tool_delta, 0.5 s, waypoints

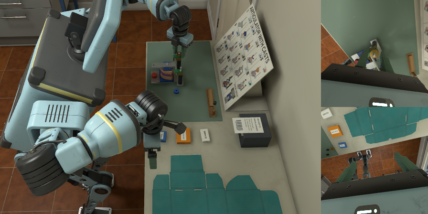R -36 928 582, 0 100 0, 2 0 -100, 110. L 73 1092 1203, 1 100 1, 80 0 -60, 33. Base. Camera 1206, -1 78 63, 100 1 0

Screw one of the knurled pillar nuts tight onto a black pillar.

R500500500 L500500500501499371500 B500500500
